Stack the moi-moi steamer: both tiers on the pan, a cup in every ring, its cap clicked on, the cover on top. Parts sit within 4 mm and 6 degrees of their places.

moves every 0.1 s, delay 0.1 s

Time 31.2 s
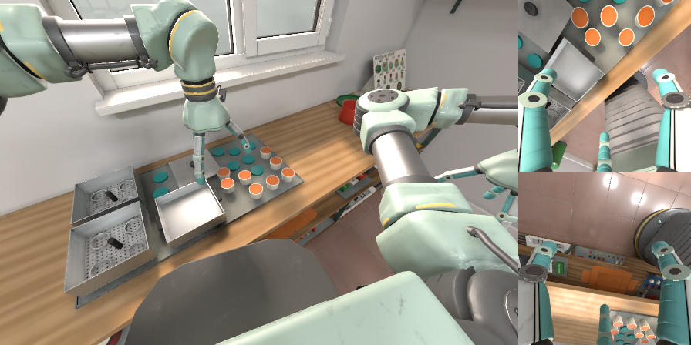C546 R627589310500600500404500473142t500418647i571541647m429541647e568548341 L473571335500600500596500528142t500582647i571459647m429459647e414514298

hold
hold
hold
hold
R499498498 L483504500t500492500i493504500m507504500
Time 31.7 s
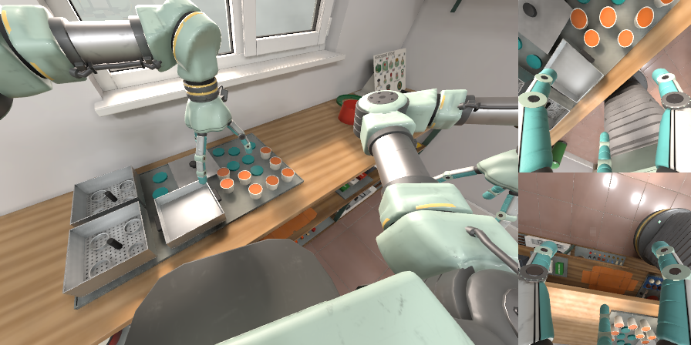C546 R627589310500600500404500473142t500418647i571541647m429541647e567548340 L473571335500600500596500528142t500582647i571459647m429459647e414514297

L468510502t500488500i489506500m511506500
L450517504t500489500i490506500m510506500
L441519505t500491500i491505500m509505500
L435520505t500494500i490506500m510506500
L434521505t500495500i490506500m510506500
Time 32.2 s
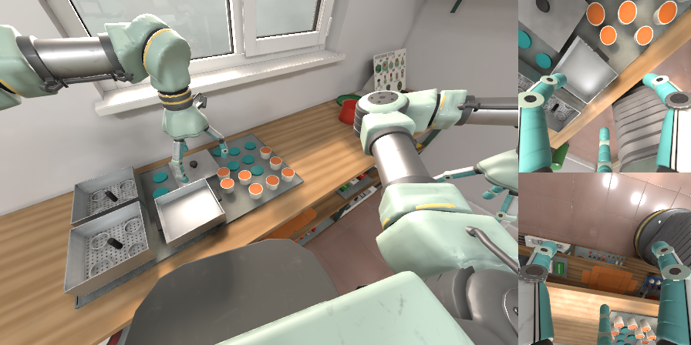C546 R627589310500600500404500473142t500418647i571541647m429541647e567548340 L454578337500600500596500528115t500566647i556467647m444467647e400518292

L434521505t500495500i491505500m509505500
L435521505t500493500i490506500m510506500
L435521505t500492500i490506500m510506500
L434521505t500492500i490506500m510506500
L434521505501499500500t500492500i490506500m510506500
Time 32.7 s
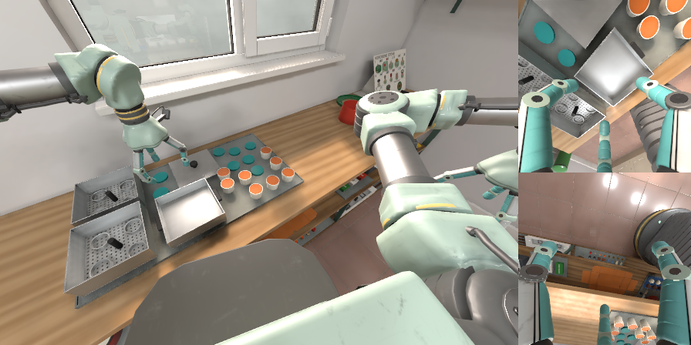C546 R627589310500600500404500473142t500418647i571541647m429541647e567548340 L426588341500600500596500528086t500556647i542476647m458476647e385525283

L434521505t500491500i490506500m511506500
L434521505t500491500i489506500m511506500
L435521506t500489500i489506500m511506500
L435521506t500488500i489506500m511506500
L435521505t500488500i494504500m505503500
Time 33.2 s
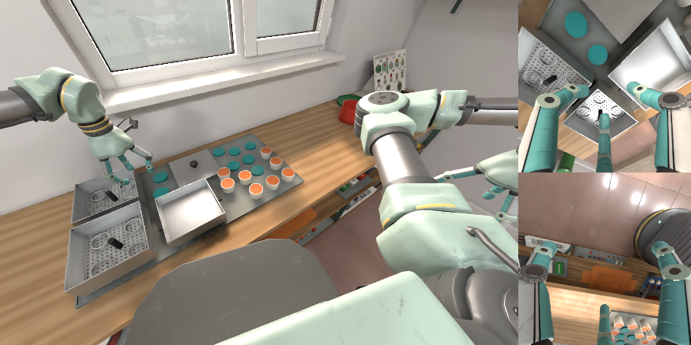C546 R627589310500600500404500473142t500418647i571541647m429541647e568548340 L398597344501600500596499528052t500541647i526485647m474485647e376531276

L435521505t500487500i495503500m505503500
L434520505t500487500i496502500m504502500
L435521505t500496499i493504498m507504498
L438521505t500488495i482511491m518511491
L452523504500499501500t500496498i496502498m504503498
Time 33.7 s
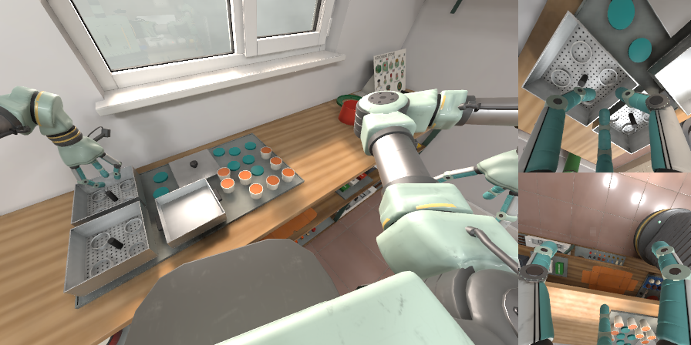C546 R627589310500600500404500473142t500418647i571541647m429541647e568548340 L371607347501600500596499529026t500526646i516491645m484491645e375539276

L467523502t500487496i489506494m511506494
L483518500t500503503i510494505m491494505
L493510499t500503503
hold
L500500499m495498501
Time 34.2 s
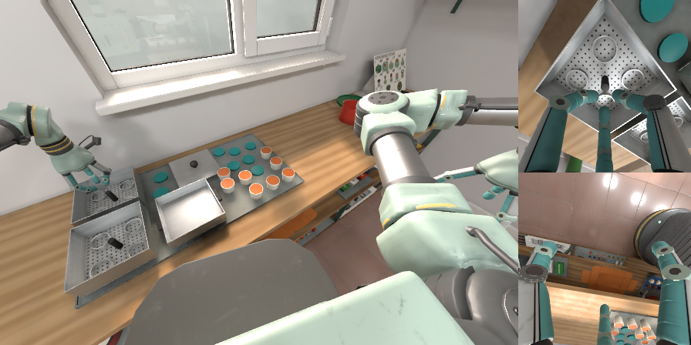C546 R627589310500600500404500473142t500418647i571541647m429541647e568548340 L362614348500600500596500529029t500523647i519489647m482489647e376544279

Li501499500
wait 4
L501498498
L502497498
hold
hold
hold
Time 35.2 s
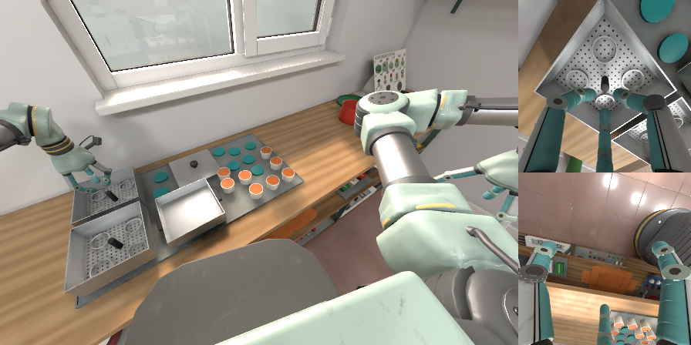C546 R627589310500600500404500473142t500418647i571541647m429541647e568548340 L362614348500600500596500529031t500523647i520488647m480489646e376544279

L500508497
L499519496
L500529496
L500532497
L500528498
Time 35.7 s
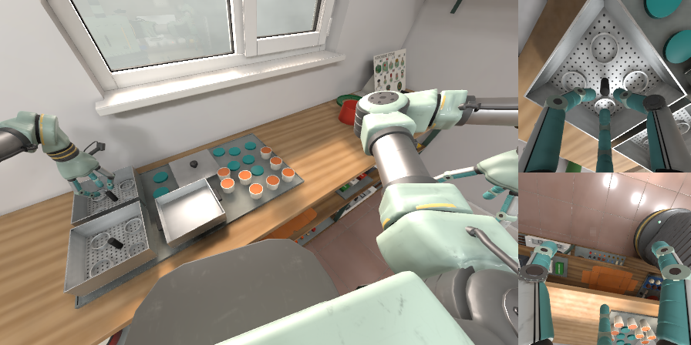C546 R627589310500600500404500473142t500418647i571541647m429541647e568548340 L362622347500600500596500529031t500523647i520488647m480489646e376549279

L500521499t500495500i497502500m503502500
L501513499t500494500i496503500m504502500
Lt500494500i496503500
Lt500494500i496503500m504502500
L500499498t500494500i495503500m504502500
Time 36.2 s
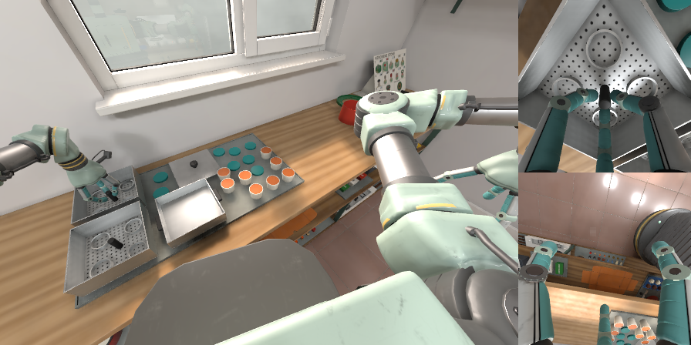C546 R627589310500600500404500473142t500418647i571541647m429541647e568548340 L362628347500600500596500529021t500517647i516491647m483491646e376553280

Lt500499499m504502500
Li499500500m504502500
Li500500499m504502500
Lm504502500
Lt500493497i491505495m506504496
Lt500482491i478513487m518511487
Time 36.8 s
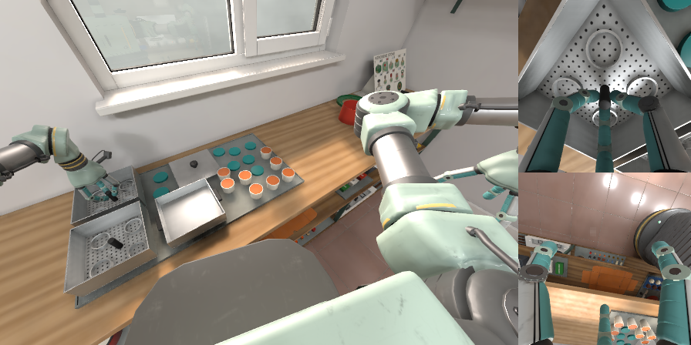C546 R627589310500600500404500473142t500418647i571541647m429541647e568548340 L362628347500600500596500529016t500517647i515491647m489494647e376553279

Lt500474485i468518477m528516477
L501496499t500478488i474516482m523513483
L501486499t500479488
Rt500504500i497498500m503498500 L501473499
Rt500512500i490494500m510494500 L502457499t500478487i473517480m524514481
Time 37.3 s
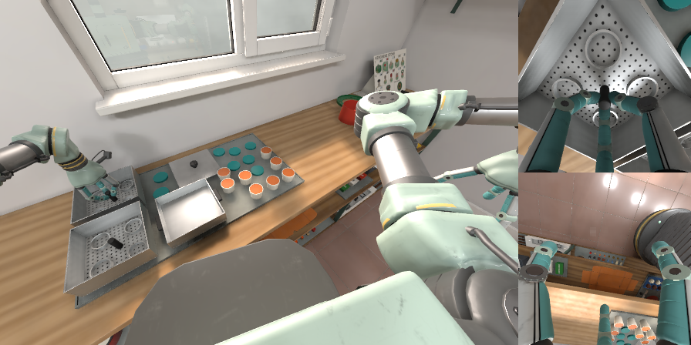C546 R627589310500600500404500473142t500418647i571541647m429541647e568548340 L362627347500600500596500529011t500515646i512492646m490494645e376551279

Ri490494500m510494500 L505447498t500475485i470519477m527516478
Rt500510499i491495499m509495499 L515449496t500473483i468521473m530517474
Rt500507500i491495500m509495500 L528459493t500472481i467522471m531518472
Rt500505500i490495500m510495500 L543476491
Rt500505500i490494500m510494500 L554488490
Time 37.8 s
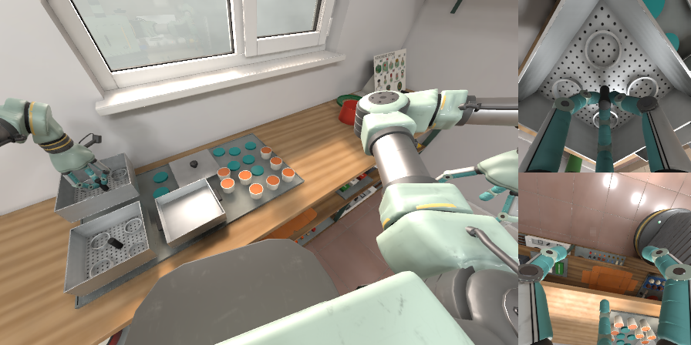C546 R627589310500600500404500473115t500434647i556532647m444532647e568548340 L368609346500600500596500529011t500515646i512492646m491495645e374539275

Rt500506500i490494500m510494500 L561496489500500500500
Rt500507500i490494500m510494500 L564498488
Rt500508500i490494500m510494500 L565499488
Rt500509500i496498500m504498500 L565498488
Rt500509500i496498500m504498500 L564498488
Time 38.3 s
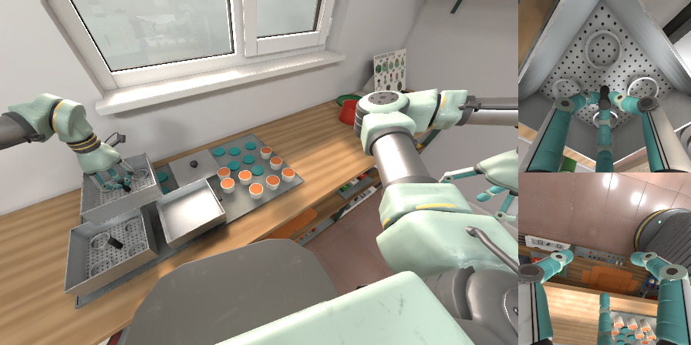C546 R627589310500600500404500473085t500444647i541524647m459524647e568548340 L394608341499600500596501529011t500514646i512492646m491495645e374537275

Rt500509500i497498500m503498500 L564498488
Rt500505500 L563499488
Rt500507499i489493498m511493498 L563500489
Rt500503500i499499500m501499500 L562502489
Rt500509499i490494498m510494498 L559505489
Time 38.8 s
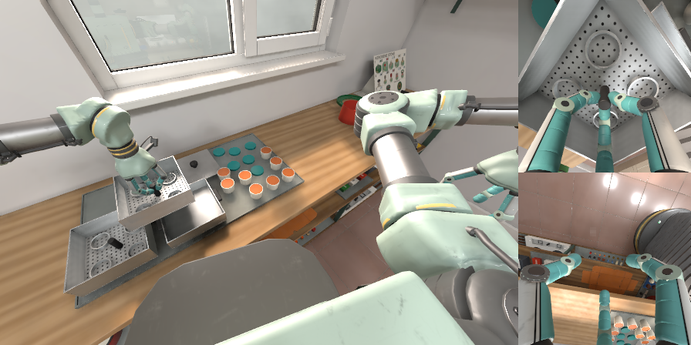C546 R627589310500600500404500473067t500455646i534520646m466520646e568548340 L421608337499600500596501529011t500514646i512492646m491495645e380537282

Rt500501501i504503501m496503501 L550509490
L538511492
L523509495
Rt500499500 L510506497i468523471m531517473
hold
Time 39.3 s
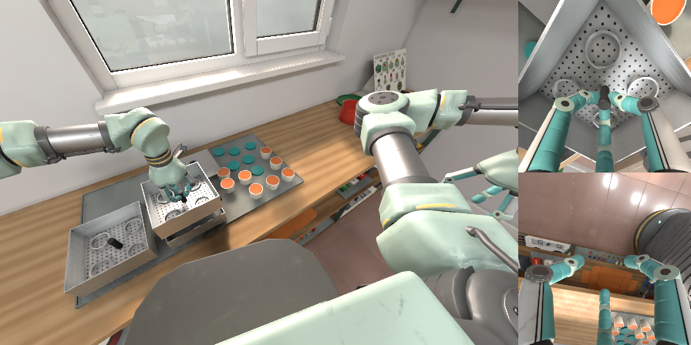C546 R627590310500600500404500473069t500457647i537521647m463521647e567548340 L438613334499600500596501529011t500514646i512492646m491495645e386539289

hold
hold
hold
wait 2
R499497498
R499497497 L498498499
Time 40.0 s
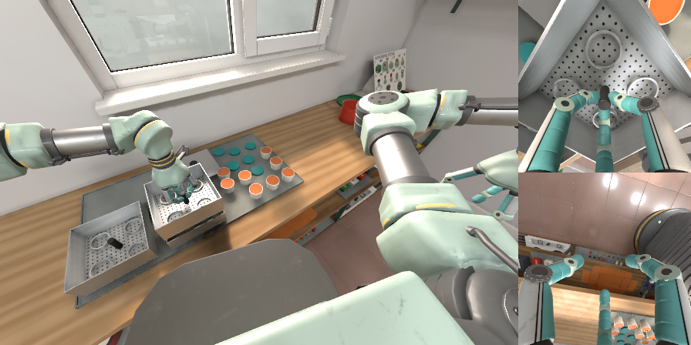C546 R627589310500600500404500473070t500457647i537522647m463522647e568548340 L439613334500600500596500529011t500514646i512492646m491495645e386540289

hold
hold
hold
L499501497
L498504496501501500500
L498506495
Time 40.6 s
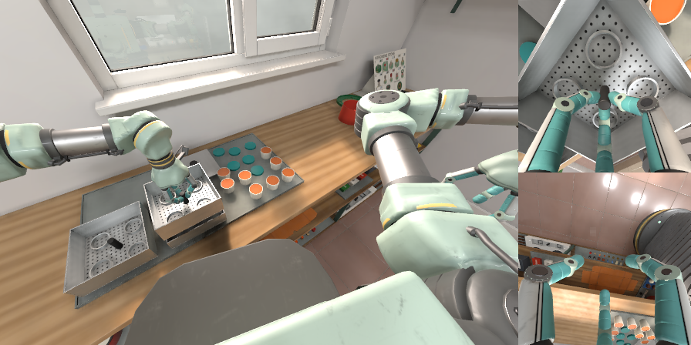C546 R627589310500600500404500473070t500457647i537522647m463522647e568548340 L438614333500600500596500529011t500514646i512492646m491495645e386540288

L498506497
L499506498
L499507499t500478487i474518480m524514481
L499505499t500492497i490507495m509505495
Lt500501500i501500500m499500500
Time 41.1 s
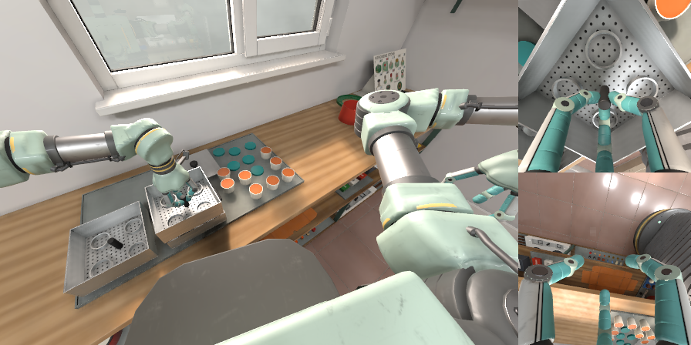C546 R627589310500600500404500473070t500457647i537522647m463522647e568548340 L438617333500600501596500528011t500515646i512492646m491495645e385542288

Lt500502500i502499500m498499500
L499501498t500503499i502498500m498498500
Lt500503499i503498500m497498500
Lt500506500i506497500m492495501
Lt500506501i505498500
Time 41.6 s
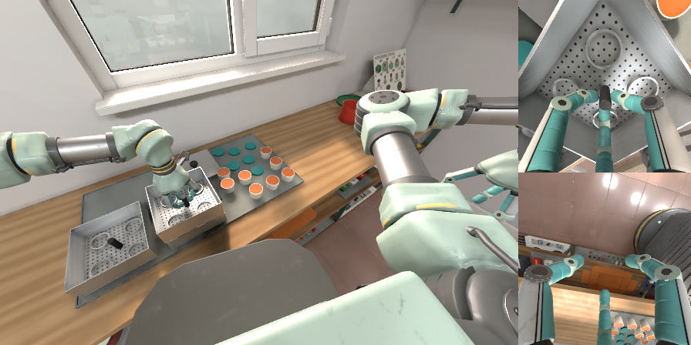C546 R627589310500600500404500473070t500457647i537522647m463522647e568548340 L438618333500600501596500528022t500520646i517489646m486492646e385543288

Lt500503501m494497501
L500498499
L499497500m498499500
Lt500495500i496503500m504502500
Lt500495500
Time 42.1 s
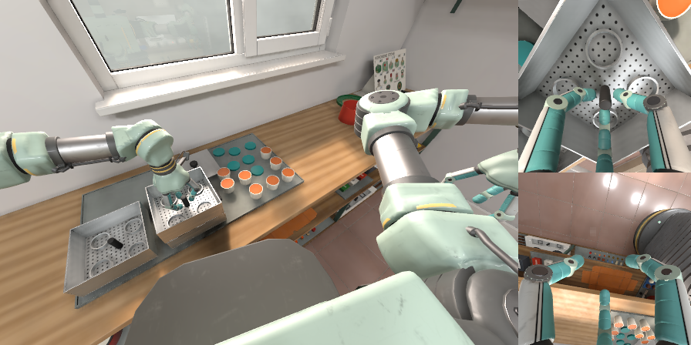C546 R627589310500600500404500473070t500457647i537522647m463522647e568548340 L438618333500600501596500528029t500523647i519489647m481489646e385543288

Lt500495500
Lt500495500i496502500m504502500
Lt500497500i496502500m504502500
Lt500500499i496502500m504502500
Li495503500m504503500
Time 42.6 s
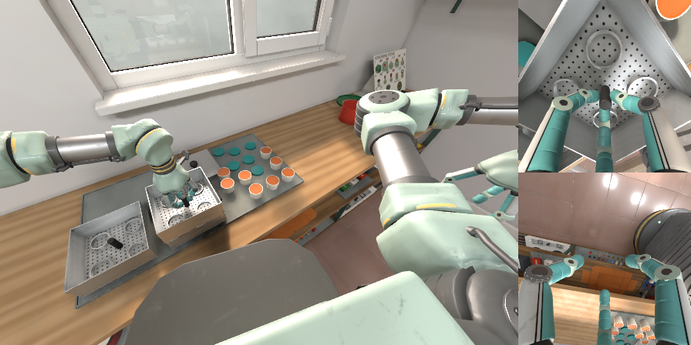C546 R627589310500600500404500473070t500457647i537522647m463522647e567548340 L438617333500600501596500528017t500518647i514492647m487492647e385542288

Li500500499m504503500
Lt500489496i489506494m510506494
Lt500482492i482511488m517510488
Lt500476488i474515481m524513481
L499498499t500478488m522513482
L499497499
L500496500i476516482m522514483
L501496500
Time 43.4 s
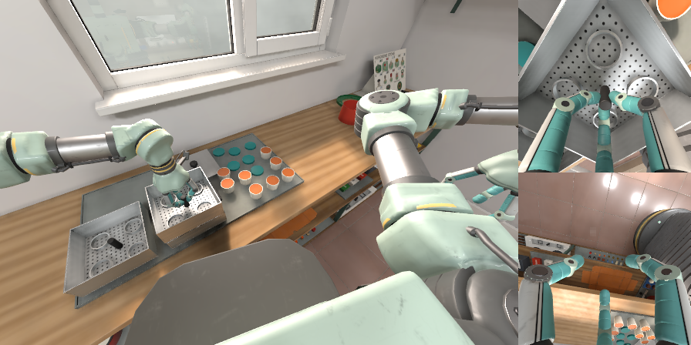C546 R627589310500600500404500473070t500457647i537522647m463522647e568548340 L437618333500600501596500528011t500516646i511492646m491494645e385542288

L502498501
L502500500t500489495i487509492m512508492
L501501499t500499500i499500500m501500500
Lt500501500i501499500m499499500
Lt500503500i502499500m498499500
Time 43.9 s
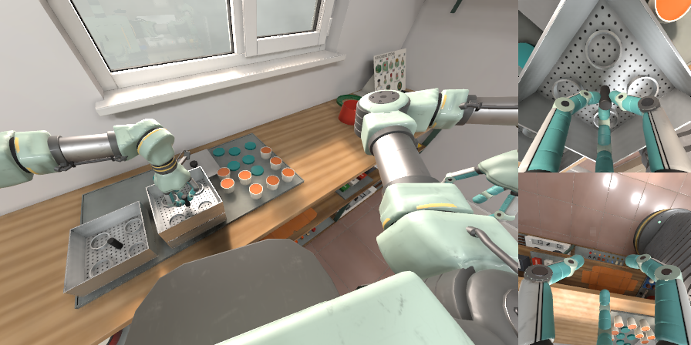C546 R627589310500600500404500473070t500457647i537522647m463522647e568548340 L438618334500600501596500528014t500517647i512491647m490493646e386543289

Lt500504499i503499499m497499499
L499499499t500506500i506497500m492496500
Li506498500m492496500
Lt500502501m493497501
hold
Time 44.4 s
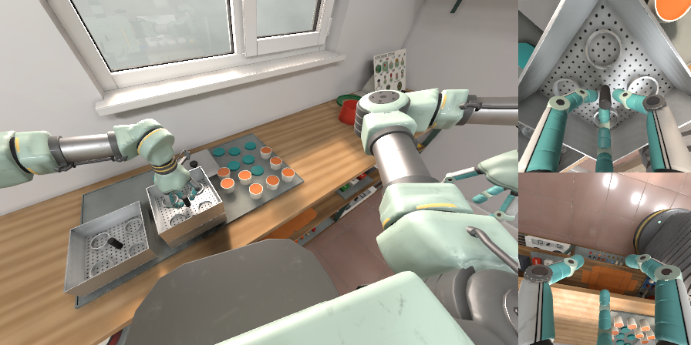C546 R627589310500600500404500473070t500457647i537522647m463522647e568548340 L438618334500600501596500528028t500523646i519489646m482489646e386543289

R500498499
R501497499499500499500
R503495500498500498500
R504493500496500497500
R506491501495500496500
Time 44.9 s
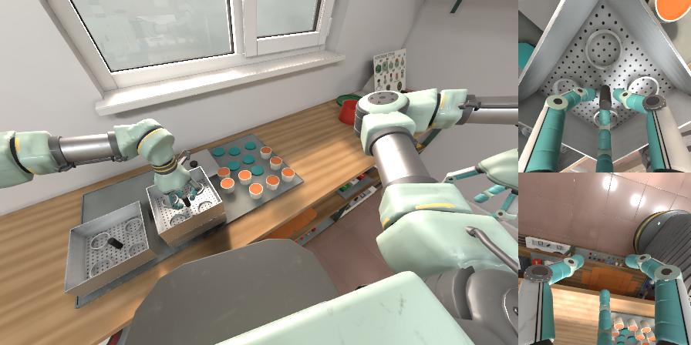C546 R628588310502600497404501473070t500457647i537522647m463522647e567549340 L438618334500600501596500528030t500523647i520488647m480489646e386543289

R507488502493500494500
R508486503492500492500
R509484504490501491500
R510482506489501490500
R510479509487501488500
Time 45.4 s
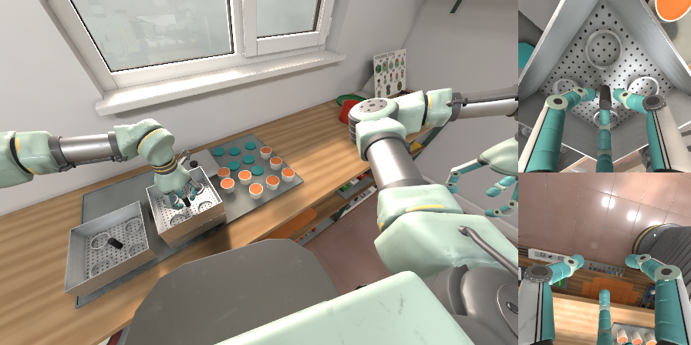C546 R632583311512598484404508473070t500457647i537522647m463522647e565554340 L438618334500600501596500528030t500523647i520488647m480489646e386543289

R509477511486500487500
R507476515484500485500
R506475518483500483500
R503474522482500481500
R500473526482500479500
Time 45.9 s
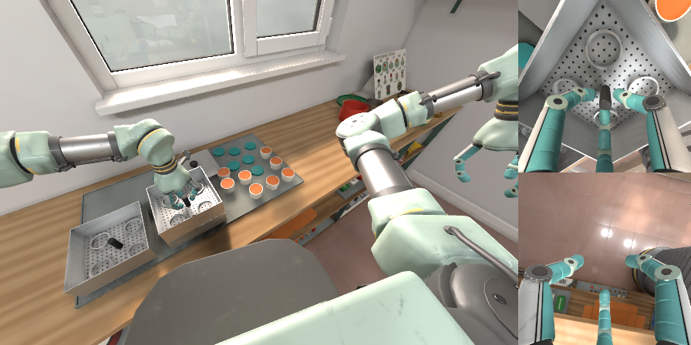C546 R637573318533586462407522470070t500457647i537522647m463522647e562564340 L438618334500600501596500528030t500523647i520488647m480489646e386543289

R495474530481499477500
R491476535480498474500
R485479540479497472500
R479483545479496470500
R472488548479495468500
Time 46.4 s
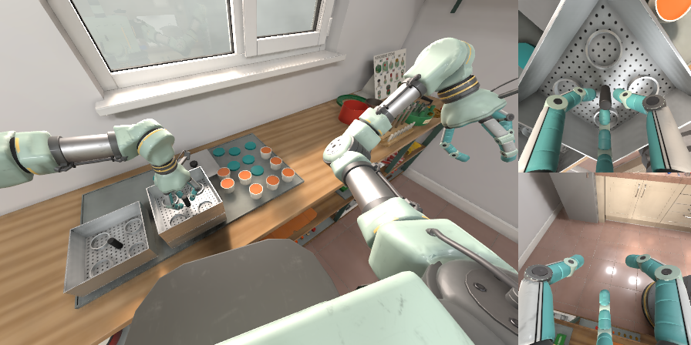C546 R633562333562553442421544457070t500457647i537522647m463522647e557579337 L438618334500600501596500528030t500523647i520488647m480489646e386543289

R466495550480494465500
R461501550481493461500
R458507548484492457500
R458510541488491453500
R462510532494490451500
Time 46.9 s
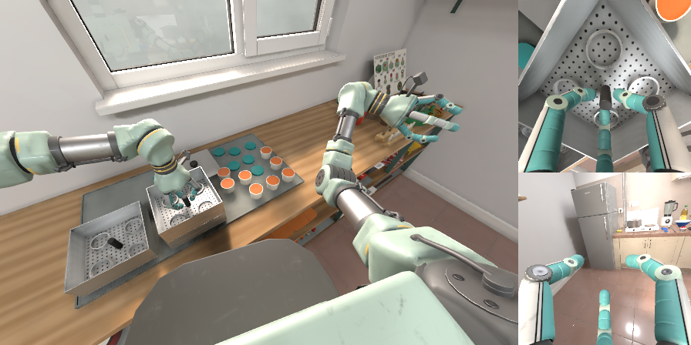C546 R618561355581493442460566436070t500457647i537522647m463522647e555598328 L438618334500600501596500528030t500523647i520488647m480489646e386543289

R470507521500488450500
R478501513505486451500e525524480
R483497506509484451500e528518482
R487492502511482452500e529512485
R489489499511479452500e534508485
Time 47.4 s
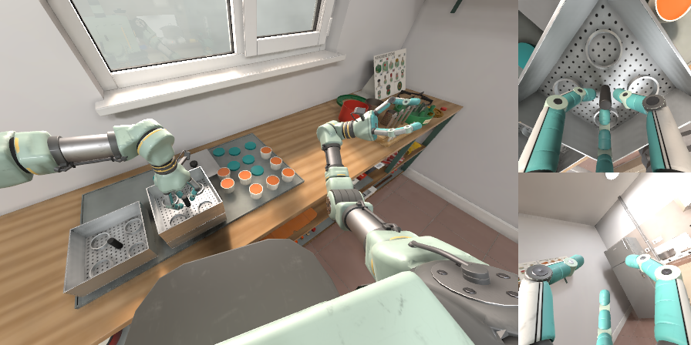C546 R607561362566439455528575440070t500457647i537522647m463522647e566610319 L438618334500600501596500528030t500523647i520488647m480489646e386543289

R490487498511476453500e536503486
R490487496509474453500e538500486
R490487496507471453500e538497486
R489489495504469454500e539496487
R488491496501466454500e539493486
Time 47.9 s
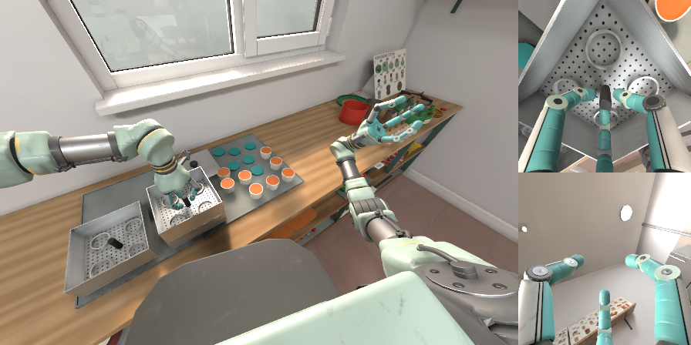C546 R602555361527411465588538472070t500457647i537522647m463522647e583611312 L438618334500600501596500528030t500523647i520488647m480489646e386543289

R486495496497465455500e539491485
R485498497493463455500e538489485
R485503498489462456500e536486485
R485507498484462457500e536485485
R485511498480462459500e535483485
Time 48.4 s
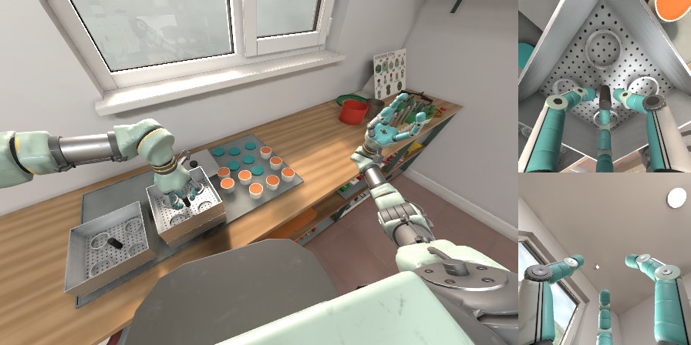C546 R594555361481404478594475525070t500457647i537522647m463522647e600606304 L438618334500600501596500528030t500523647i520488647m480489646e386543289

R484515498476463459500e533481485
R483518498472463460500e531478486
R482522498468465459500e530475488
R480528497464466458500e528472490
R475534496461468454500e526468493
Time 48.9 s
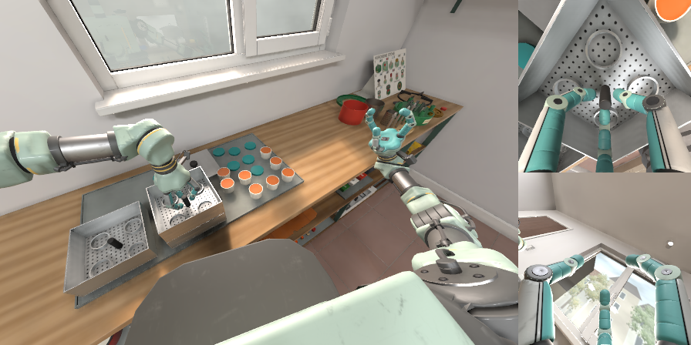C546 R586565362435425493541457581070t500457647i537522647m463522647e614597297 L438618334500600501596500528030t500523647i520488647m480489646e386543289

R468542495462471449500
R462545494470477446500
R462544494483483449500
R467538495497487454500e502469517
R473533497506489460500e498472519
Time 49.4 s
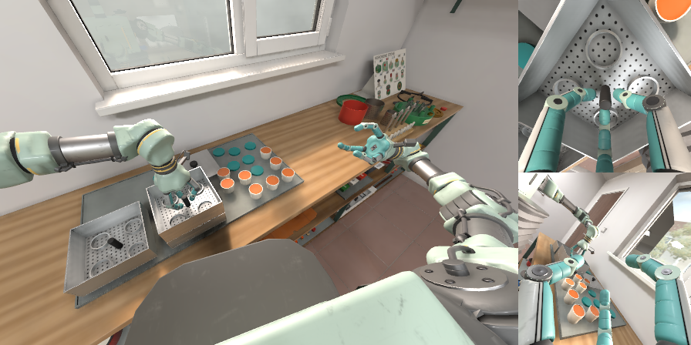C546 R570586360402484486488484598070t500457647i537522647m463522647e620583299 L438618334500600501596500528030t500523647i520488647m480489646e386543289

R482528498511490464500e498472518
R489525499514491467500e498474515
R497523501515491469500e497475514
R504522503515491470500e496476514
R510520504514492471500e497477512
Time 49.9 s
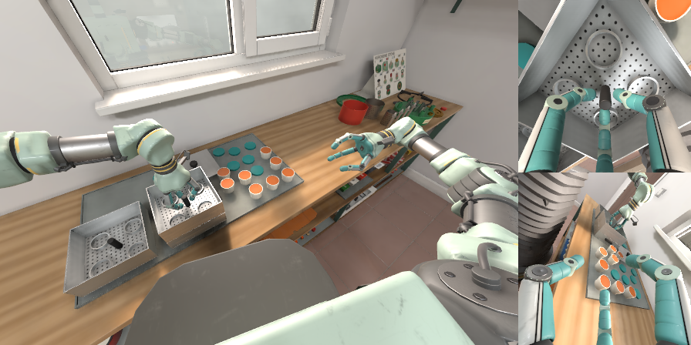C546 R566599360410535474465478591070t500457647i537522647m463522647e620571305 L438618334500600501596500528030t500523647i520488647m480489646e386543289

R516517505514492471500e498478509
R521514507514493472500e499478506
R524511508513493474500e498480506
R527509508513494475500e499482506
R529506509512494476500e499482504
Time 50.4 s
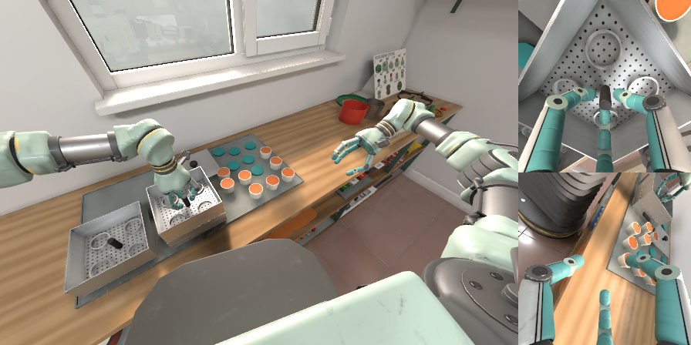C546 R576607364435572476447479582070t500457647i537522647m463522647e620562307 L438618334500600501596500528030t500523647i520488647m480489646e386543289

R531503509512494477500e500482503
R531501509511495478500e500483503
R532499509510495479500e500485501
R531496509509495481500e500485500
R530495508509496482500
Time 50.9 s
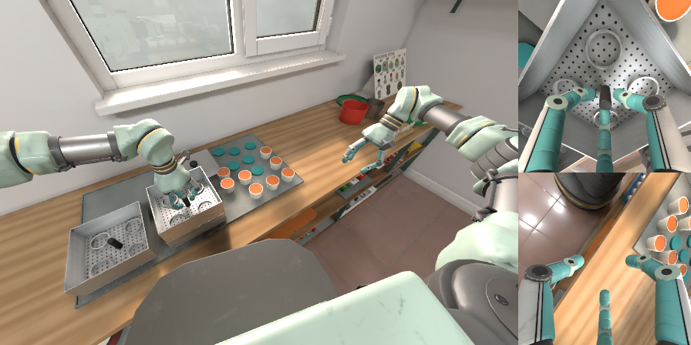C546 R591609369463592485435486574070t500457647i537522647m463522647e621555307 L438618334500600501596500528030t500523647i520488647m480489646e386543289

R528494508508496483500
R527493507507497484500
R525492507506497486500e499490501 Le501502501
R523492505506497487500e500491500
R521492504505497489500e499490501
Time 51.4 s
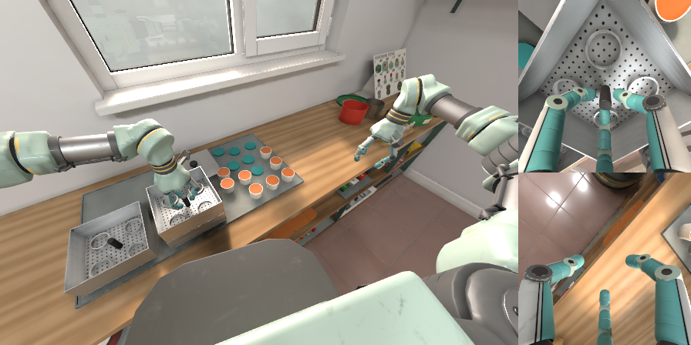C546 R603607372485599494429494570070t500457647i537522647m463522647e622550306 L438618334500600501596500528030t500523647i520488647m480489646e386543289

R518492504505498490500
R516492503504498491500
R513493502503499493500
R510494501502499494500
R507495501502499496500
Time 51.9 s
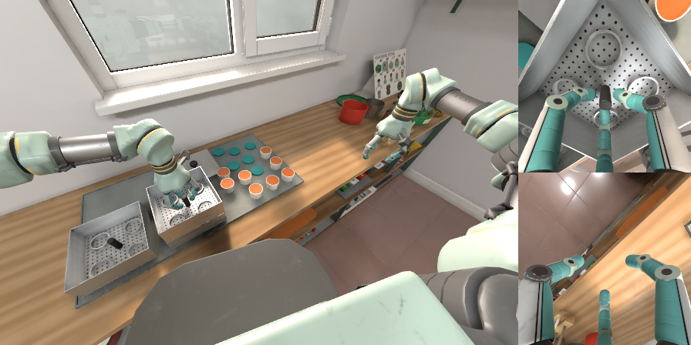C546 R610605374497600499426499568070t500457647i537522647m463522647e623548305 L438618334500600501596500528030t500523647i520488647m480489646e385543289

R504496500
hold
R500498499500500499500
R500498499
hold
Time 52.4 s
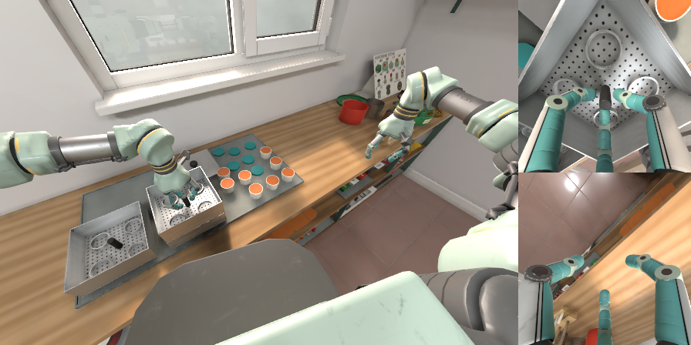C546 R612604375500600500426500567070t500457647i537522647m463522647e623548305 L438618334500600501596500528030t500523647i520488647m480489646e385543289

hold
hold
R499502499t500502500i498499500m502499500 L500486499
R498505499501500500500t500507498i491495498m509495498 L500473499499500499500
R498506498t500502500i498499500m502499500 L499461500
R499504498 L497458502
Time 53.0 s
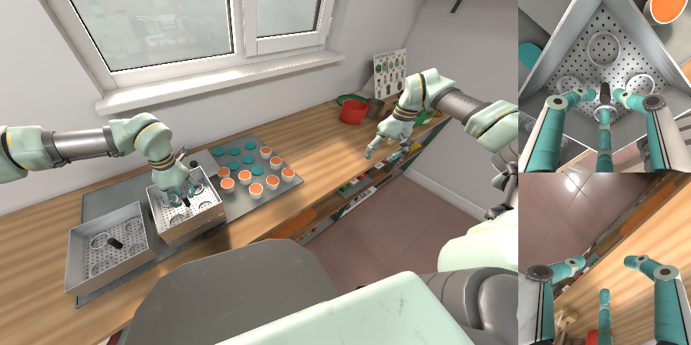C546 R612606375500600500426500567060t500462646i532519646m468519646e623548304 L438611334500600500596500528030t500523647i520488647m480489646e386539288

L490464507
Rt500499500 L484475514
Rm499500500 L480491518
L480502519
L486506513
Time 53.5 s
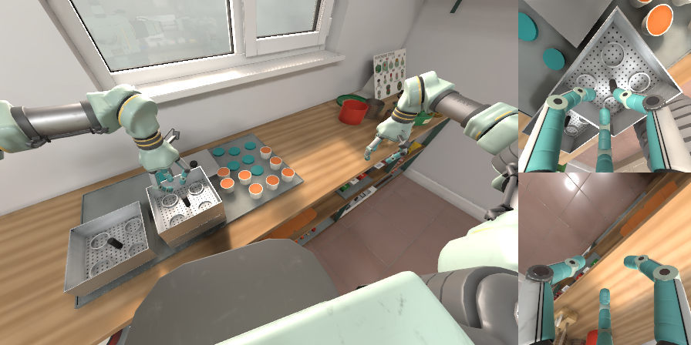C546 R612606375500600500426500567065t500459647i535520647m465520647e623549304 L432602340501600500596499528030t500523647i520488647m480489646e386534287

hold
hold
hold
L499499498
hold
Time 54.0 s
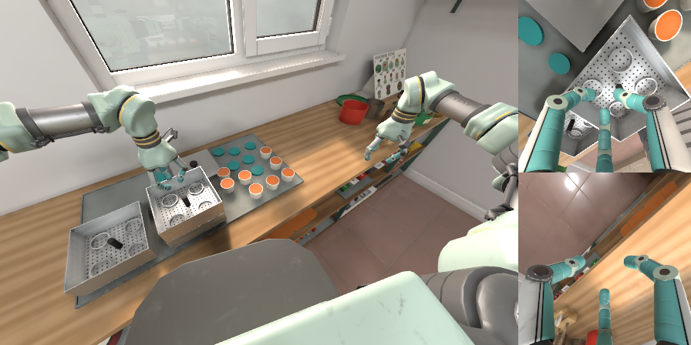C546 R612606375500600500426500567065t500459647i535520647m465520647e623549304 L430603342500600500596500528030t500523647i520488647m480489646e386534287

B500500503
B500500512
B500500526
B500500540
B500500551
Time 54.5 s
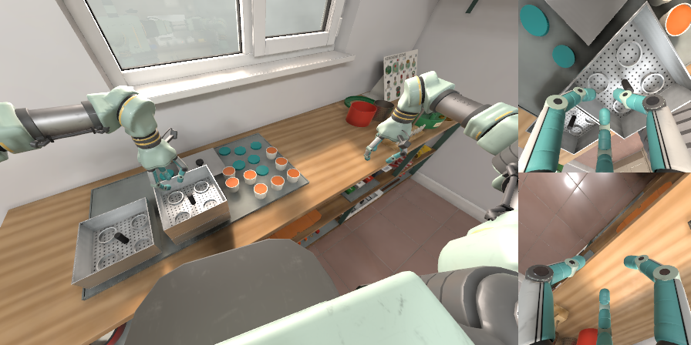C546 R611607375500600500426500567065t500459647i535520647m465520647e623549304 L430603342500600500596500528030t500523647i520488647m480489646e385534287

B500500561
B500500568
B500500573
B500500576
B500500576
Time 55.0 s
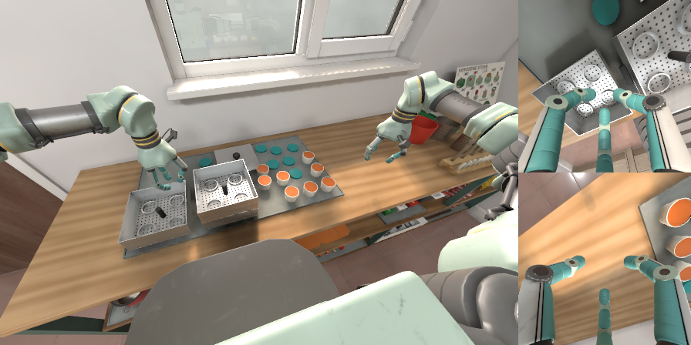C546 R612606375500600500426500567065t500459647i535520647m465520647e623549304 L430604342501600500596500528030t500523647i520488647m480489646e386534287

B500500572
B500500566
B500500558
B500500548
B500500536
